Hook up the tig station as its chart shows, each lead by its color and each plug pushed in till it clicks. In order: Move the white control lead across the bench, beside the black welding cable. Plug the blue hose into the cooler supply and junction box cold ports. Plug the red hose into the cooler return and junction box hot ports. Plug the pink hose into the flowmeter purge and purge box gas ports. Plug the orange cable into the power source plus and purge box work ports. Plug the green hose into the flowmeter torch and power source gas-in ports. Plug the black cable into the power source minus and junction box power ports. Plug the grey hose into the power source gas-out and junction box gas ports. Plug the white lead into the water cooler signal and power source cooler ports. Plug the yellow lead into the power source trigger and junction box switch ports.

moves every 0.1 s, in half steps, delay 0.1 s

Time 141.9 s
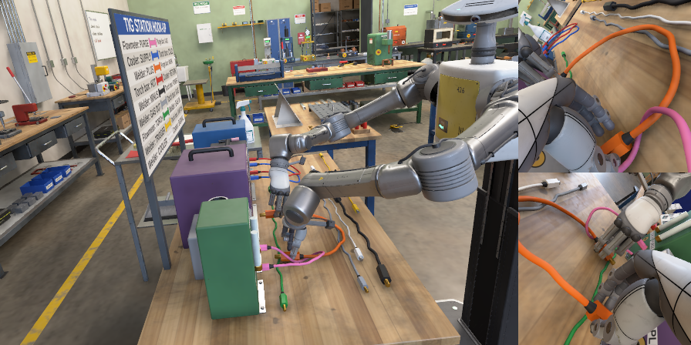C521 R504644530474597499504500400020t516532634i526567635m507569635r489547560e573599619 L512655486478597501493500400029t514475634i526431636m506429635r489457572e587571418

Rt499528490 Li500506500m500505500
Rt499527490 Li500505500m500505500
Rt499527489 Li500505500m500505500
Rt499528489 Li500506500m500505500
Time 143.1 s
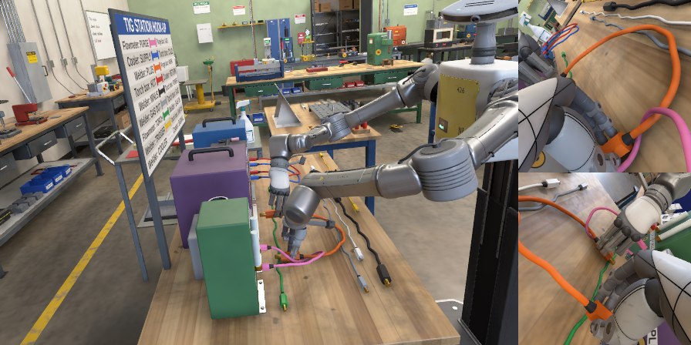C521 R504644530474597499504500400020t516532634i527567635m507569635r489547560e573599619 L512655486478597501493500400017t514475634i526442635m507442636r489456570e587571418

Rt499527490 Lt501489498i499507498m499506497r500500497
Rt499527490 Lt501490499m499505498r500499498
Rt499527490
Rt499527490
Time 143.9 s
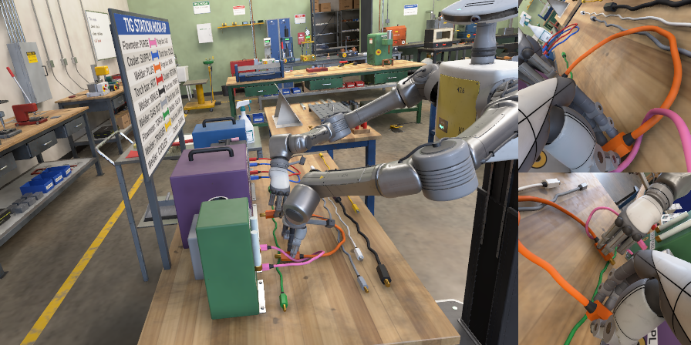C521 R504644530474597499504500400020t516532634i527567635m507569635r489547560e573599619 L512655486478597501493500400014t515474635i526443636m507444635r489456567e587570418

Rt499527490 L503498500t501489498i499507498
Rt499527490
Rt499527490
Rt499527490
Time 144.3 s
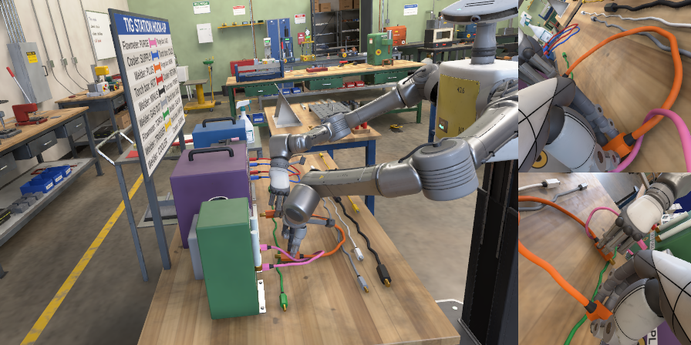C521 R504644530474597499504500400020t516532634i527567635m507569635r489547560e573599619 L512654486478598501493500400013t515473635i527444636m507444636r489456567e587570418

Rt499527490 L503498500
Rt499527490
Rt499527490
Rt499527490 Lt501489498i497507497m499506498
Rt499527490 Lt501489498
Rt499527490 L503504500t501491499i499504499m500502499r500500501
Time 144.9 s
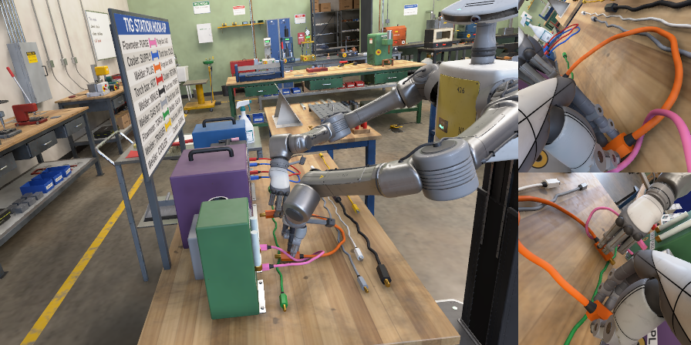C521 R504644530474597499504500400020t516532634i527567635m507569635r489547560e573599619 L512654486478598501493500400012t515473635i526445636m506445636r489456567e588570418

Rt499527490 L506512497t500497499i501492501m501491500r500501503
Rt499527490 L504516496500502497500t500502499i500481500m500480500r500501504
Rt499527490 Lt499504499i499480499m500479500
Rt499527490 L504508499500504497500t499506500i499483498r500500502
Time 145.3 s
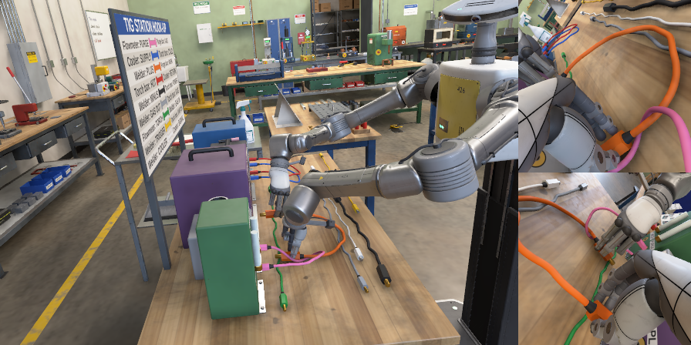C521 R504644530474597499504500400020t516532634i527567635m507569635r489547560e573599619 L512655485479598501492500400029t515473634i526429637m507427636r489457571e587571418

Rt499527490 L507502499i500492499
Rt499527490 L506502497501504499500t499505501
Rt499527490 L504502496501504499500t499505501
Rt499527490 L504502496
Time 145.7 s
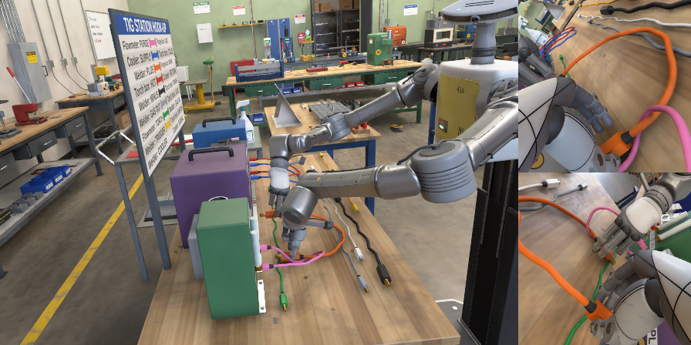C521 R504644530474597499504500400020t516532634i527567635m507569635r489547560e573599619 L512655485479598502489500401038t514476634i526421636m507422635r489457572e587572419

Rt499527490 L506502495
Rt499527490 L509504492t499504500
Rt500527490 L510504490
Rt500527490 L510508490
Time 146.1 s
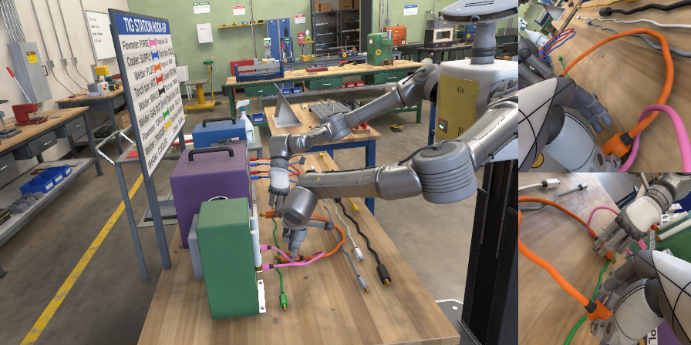C521 R504644530474597499504500400020t516532634i527567635m507569635r489547560e573599619 L513655484479598502488500401039t514477634i526421636m507422635r489456572e588572418

Rt500527490 L510512493500500497500
Rt500527490 L509516495
Rt500527490 L510516496t499504501
Rt500527490 L509514497
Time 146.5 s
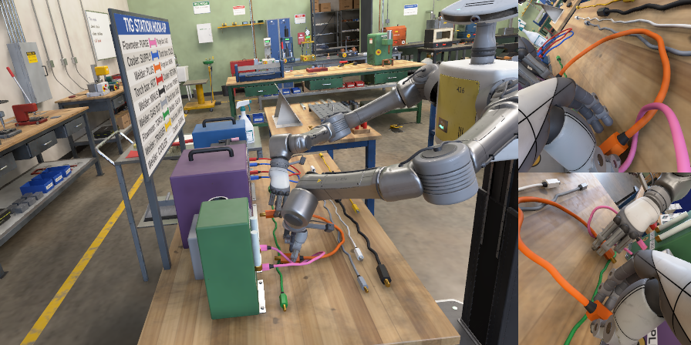C521 R504644530474597499504500400020t516532634i527567635m507569635r489547560e573599619 L513656483479598502488499401039t514477634i526421636m507422635r489456572e588573418

Rt500527490 L509512497
Rt500527490
Rt500527490
Rt500527490
Rt500527490 L509506497
Rt500527490 L509502497
Rt500527490 L507496496
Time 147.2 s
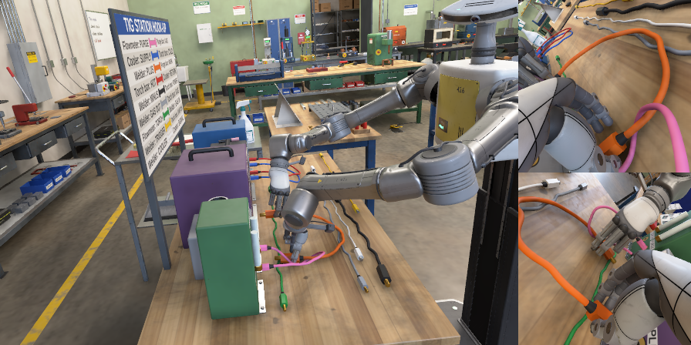C521 R504644530474597499504500400020t516532634i527567635m507569635r489547560e573599619 L514656483479598502488499401040t514478634i526421636m507422635r489456572e588573418

Rt500527490 L507488496
Rt500527490 L506484497
Rt500527490 L504484499
Rt500527490
